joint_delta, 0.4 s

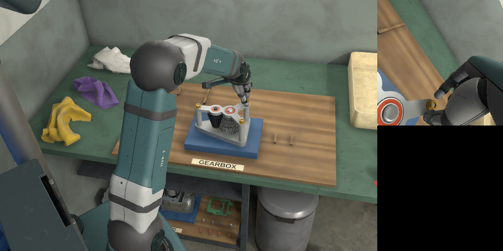R joints -27 21 106 13 -22, 580 271 143, 19 -15 -97, 71 70 3, 12, tips 15 27 124, 16 66 125, 6 43 74. Torso joints 540. Base. Camera -69 -478 930, 37 64 -67, 83 -55 -7

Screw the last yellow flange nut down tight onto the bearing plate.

R500500500500502493t500505500i500495500m500500500 B500500500
